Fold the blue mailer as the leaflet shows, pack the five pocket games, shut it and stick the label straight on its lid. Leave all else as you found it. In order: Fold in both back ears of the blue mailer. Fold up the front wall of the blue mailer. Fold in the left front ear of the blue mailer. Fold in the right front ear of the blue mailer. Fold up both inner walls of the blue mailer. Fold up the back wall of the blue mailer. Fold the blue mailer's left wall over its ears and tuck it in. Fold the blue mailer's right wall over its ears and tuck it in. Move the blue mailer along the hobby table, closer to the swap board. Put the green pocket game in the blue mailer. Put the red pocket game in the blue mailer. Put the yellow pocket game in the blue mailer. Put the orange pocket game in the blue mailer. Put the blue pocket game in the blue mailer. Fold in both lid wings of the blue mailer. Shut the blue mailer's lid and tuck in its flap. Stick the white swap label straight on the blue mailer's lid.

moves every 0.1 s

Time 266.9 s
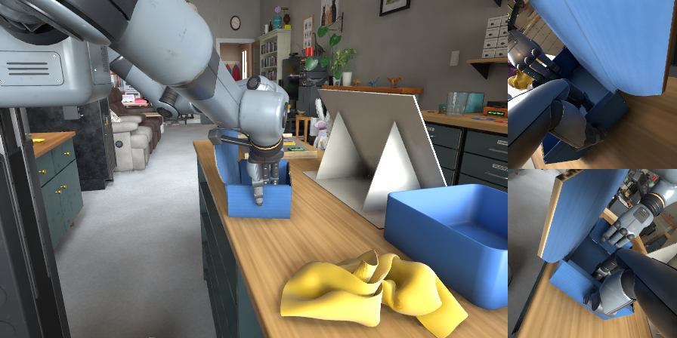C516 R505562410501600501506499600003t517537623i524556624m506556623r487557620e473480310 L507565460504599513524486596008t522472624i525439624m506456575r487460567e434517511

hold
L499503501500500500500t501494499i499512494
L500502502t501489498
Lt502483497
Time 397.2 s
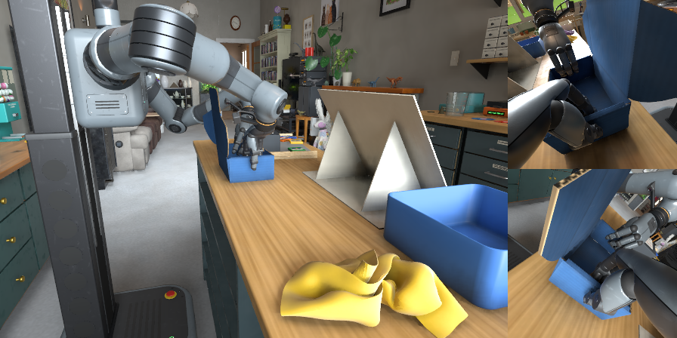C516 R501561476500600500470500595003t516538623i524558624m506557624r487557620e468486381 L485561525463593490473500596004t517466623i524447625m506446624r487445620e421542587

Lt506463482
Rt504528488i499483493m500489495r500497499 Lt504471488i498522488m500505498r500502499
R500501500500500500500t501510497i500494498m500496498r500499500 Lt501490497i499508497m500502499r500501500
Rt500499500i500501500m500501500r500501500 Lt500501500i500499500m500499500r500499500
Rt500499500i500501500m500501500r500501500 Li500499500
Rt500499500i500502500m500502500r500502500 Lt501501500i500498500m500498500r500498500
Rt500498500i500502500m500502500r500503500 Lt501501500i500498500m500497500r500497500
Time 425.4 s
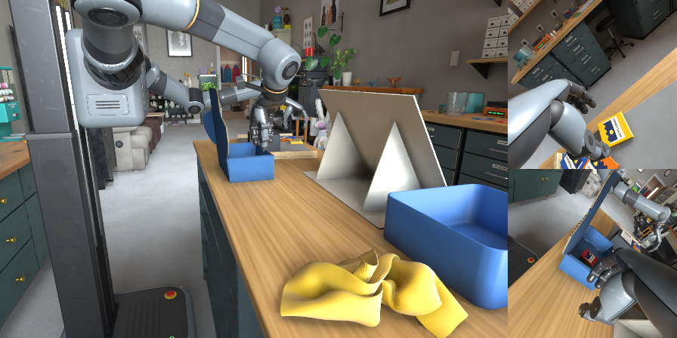C516 R507539453501600501478500597037t516520624i526573624m506573624r485573621e451468375 L547553612501600500401501486064t517494624i527413625m506413624r487460567e437522593

hold
hold
hold
hold
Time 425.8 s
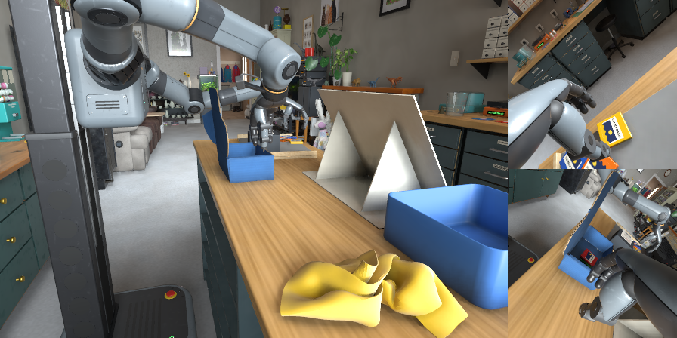C516 R507539453501600501478500597037t516520624i526573624m506573624r485573621e451468375 L547553611500600500401500486064t517494624i527413625m506413624r487460567e437522593

L500512498500505500500
L500524497500509500500
L500530498500507500500
L500528499500503499500
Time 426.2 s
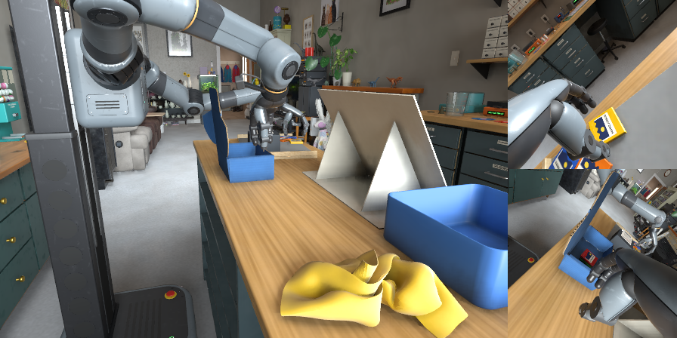C516 R507539453501600501478500597037t516520624i526573624m506573624r485573621e451468375 L547562610500600500400500495064t517494624i527413625m506413624r487460567e437524592

L500520499
L500512500
L500505500
hold
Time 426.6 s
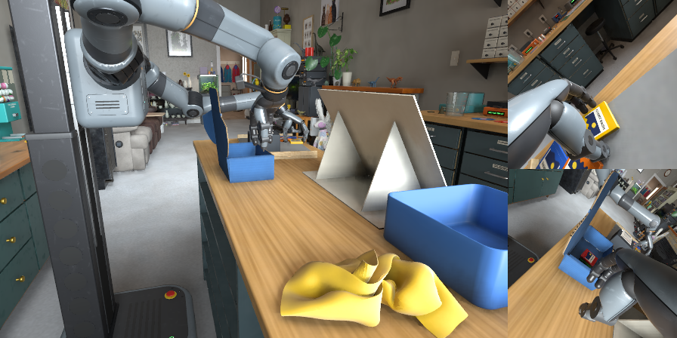C516 R507539453501600501478500597037t516520624i526573624m506573624r485573621e451468375 L548568610501600499400501496065t517494624i527413625m506413624r487460567e437526591

hold
Lt500498500i500502500m500503500
Lt500496500i500504500m500505500
Lm500505500
Lt500496500i500504500m500505500
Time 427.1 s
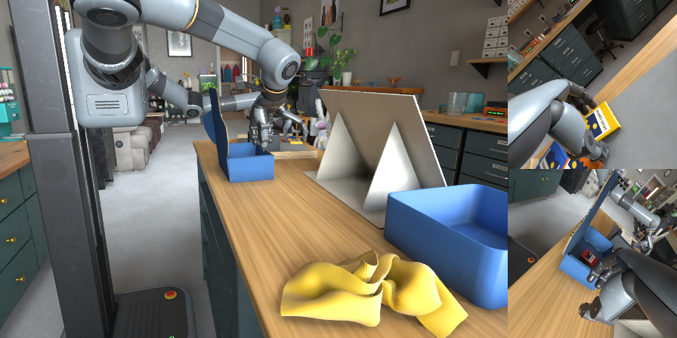C516 R507539453501600501478500597037t516520624i526573624m506573624r485573621e451468375 L547568610501600499400501495060t517493624i527416625m506417624r487460567e437526591

Lt500496500i500505500m500505500
Lt500495500m500505500
Li500505500m500505500
Lt500500499i500505500m500505500
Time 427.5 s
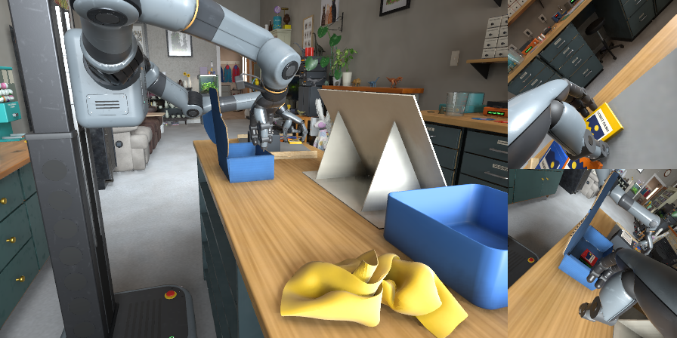C516 R507539453501600501478500597037t516520624i526573624m506573624r485573621e451468375 L547568610501600499400501495054t517492624i526421625m506422625r487460567e437526591

Lt500497500i500501500m500501500
Lt500490500i500503499m500503499r500500498
Lt501482499i500505499m500505498r500500497
Lt501481499i500506499m500506498
Lt501481498i499508499m500508498r500500497
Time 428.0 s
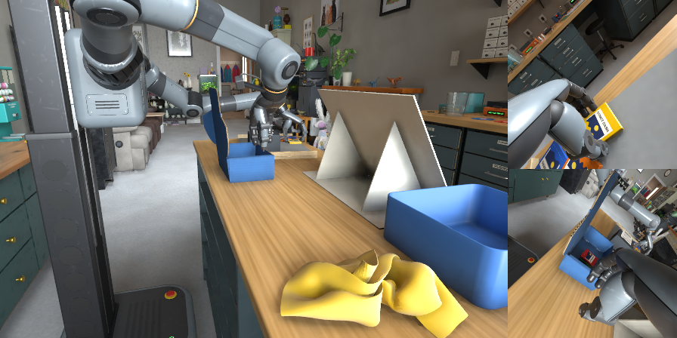C516 R507539453501600501478500597037t516520624i526573624m506573624r485573621e451468375 L547568610501600499400501495052t517491624i526422624m506423624r487460565e436526591

Lr500500497
Lr500500497
Lr500500497
hold
Lr500499497
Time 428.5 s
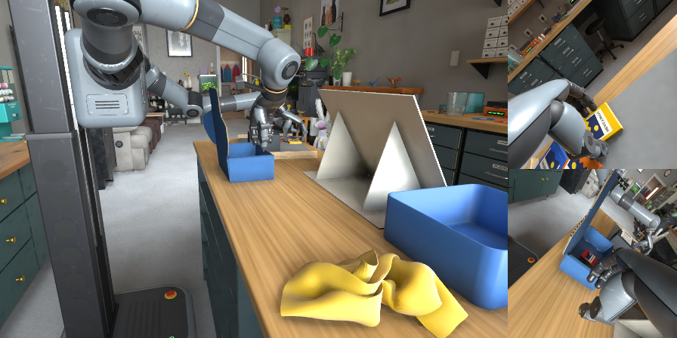C516 R507539453501600501478500597037t516520624i526573624m506573624r485573621e451468375 L547568610501600499400501495051t516490623i526422624m506423624r487460560e437526591

hold
hold
L500499500r500499499
L500496500
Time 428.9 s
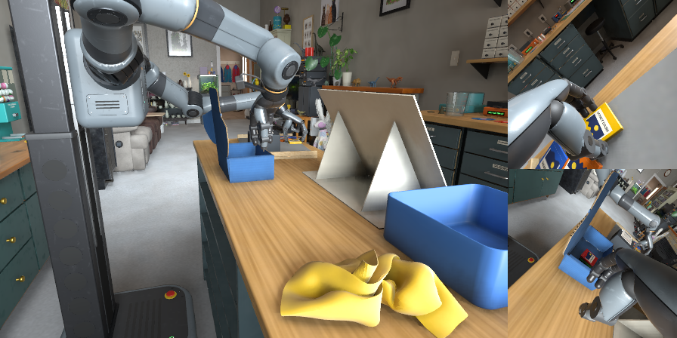C516 R507539453501600501478500597037t516520624i526573624m506573624r485573621e451468375 L547568610501600499400501495051t516490623i526422624m506423624r487458558e436526591

L500493500
L500490500t502482498r500499499
L500484500
L500477499500501500500
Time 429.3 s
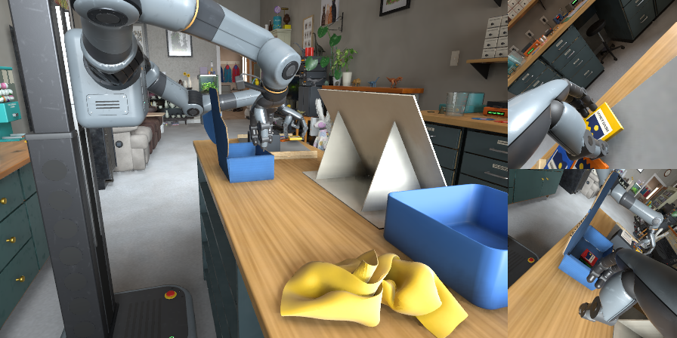C516 R507539453501600501478500597037t516520624i526573624m506573624r485573621e451468375 L547562610501600500400501496051t517490623i526422624m506423624r486457557e436525592

L498467494500503500500
L494459487500505500500
L488462477500509501500
L483470466500514501500
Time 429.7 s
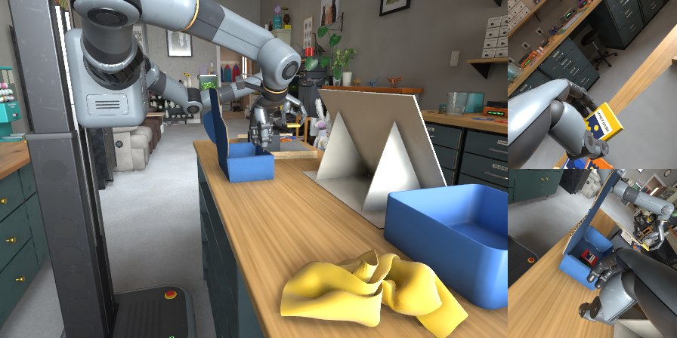C516 R507539453501600501478500597037t516520624i526573624m506573624r485573621e451468375 L544546602501600500400501506051t517490623i526422624m506423624r486457557e435522595

L480478460500517500500
L478484457500518501500
L478490455500518501500
L478493455499518501500
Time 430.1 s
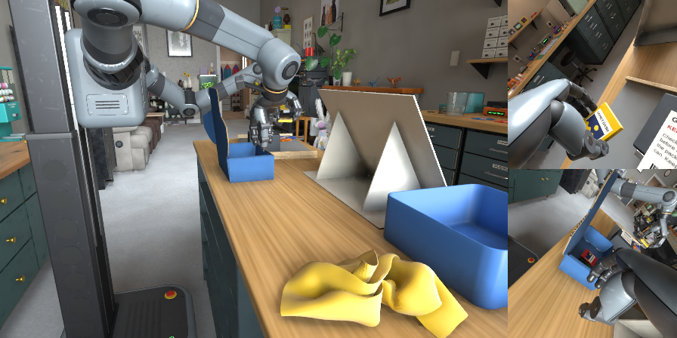C516 R507539453501600501478500597037t516520624i526573624m506573624r485573621e451468375 L535540584501600500405501532051t517490623i526422624m506423624r486457557e431525596

L478495455499518501500
L478496455499518501500
L478497455499518501500
L478497455500518501500
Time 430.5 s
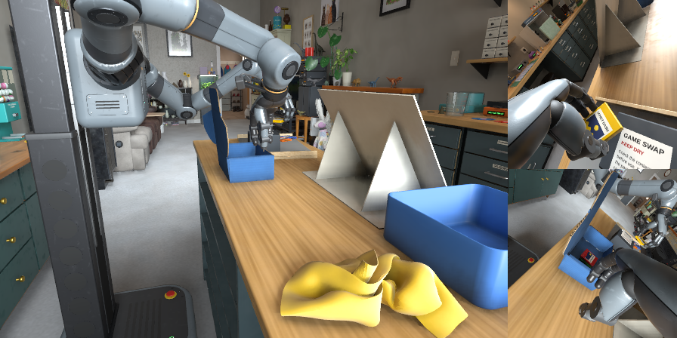C516 R507539453501600501478500597037t516520624i526573624m506573624r485573621e451468375 L525537565501600500417500556051t517490623i526422624m506423624r486457557e428528596

L478499455500518501500
L479502455499518501500
L478504456499518501500
L478504456499518500500
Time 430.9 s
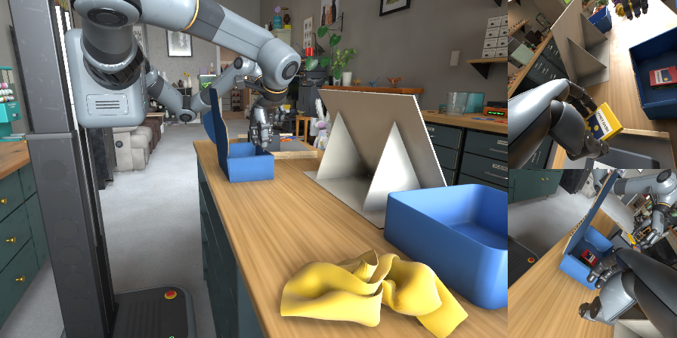C516 R507539453501600501478500597037t516520624i526573624m506573624r485573621e451468375 L515538545500600500435500576051t517490623i526422624m506423624r486457557e428530593

L478505456500518500500
L478506456500518501500
L479507455500518501500
L479508456499518500500
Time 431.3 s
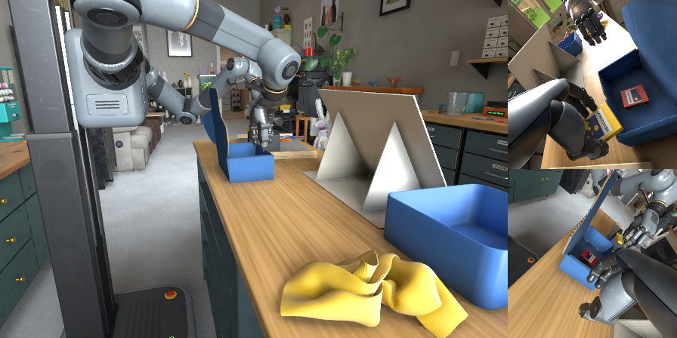C516 R507539453501600501478500597037t516520624i526573624m506573624r485573621e451468375 L506541525500600500458500591051t517490623i526422624m506423624r486457557e431533589

L479512457499518500500
L479516458500517501500
L480522460500516500500
L482528464500514500500
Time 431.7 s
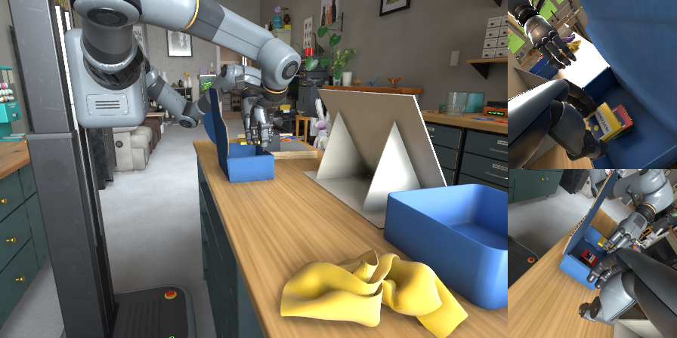C516 R507539453501600501478500597037t516520624i526573624m506573624r485573621e451468375 L497549507500600500483500598051t517490623i526422624m506423624r486457557e433536584

L487537474499510500500
L492542485499506500500
L496532494
L499517499500501500500
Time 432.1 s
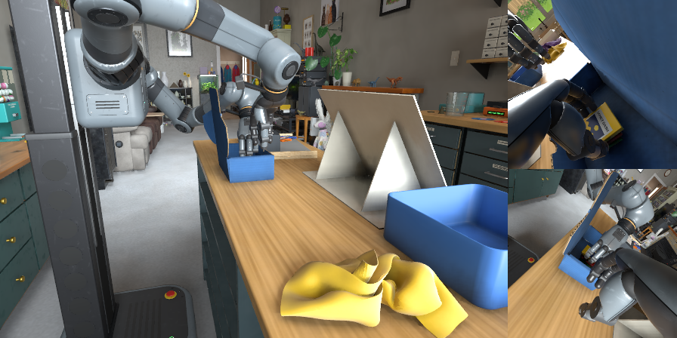C516 R507539453501600501478500597037t516520624i526573624m506573624r485573621e451468375 L494564501500600500491500600051t517490623i526422624m506423624r486457557e430540580

L500507500
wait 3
Lt501491500i500504500m500504500
Lt500501500i500501500m500501500
Li500499500m500499500
Lt500501500i500498500m500498500
Lt500501500i500497500m500497500
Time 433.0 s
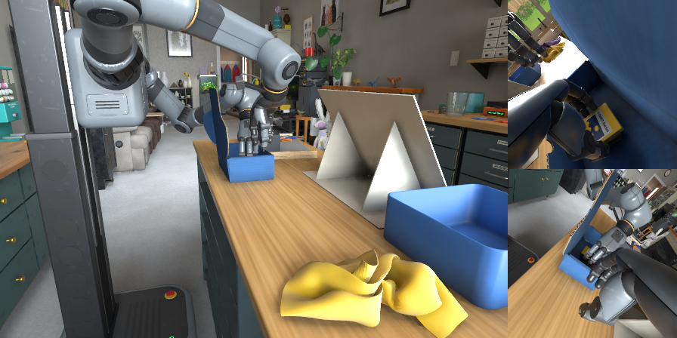C516 R507539453501600501478500597037t516520624i526573624m506573624r485573621e451468375 L494565501500600500491500600056t516492624i527420625m506421625r486457557e430541580

Lt500502500i500497500m500497500
Lt500506500i501492500m500491500r500501504
Lt500504500m500491500r500501505
Lt500502500r500501505
